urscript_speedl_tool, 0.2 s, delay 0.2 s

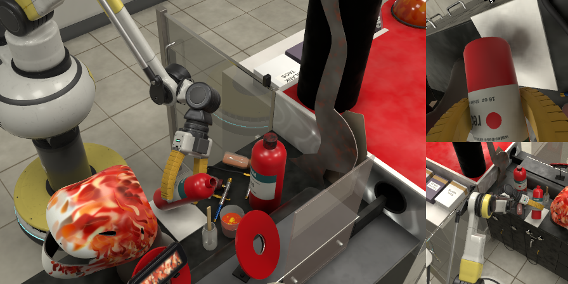R -100 972 757, -24 65 -72, 76 59 28, 54. Camera 1050, -1 71 70, 100 2 0

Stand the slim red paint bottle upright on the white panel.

speedl(in_tool([-0.002, -0.019, -0.012, 0.01, -0.32, 0.62]), a=5)
rq_move(153)
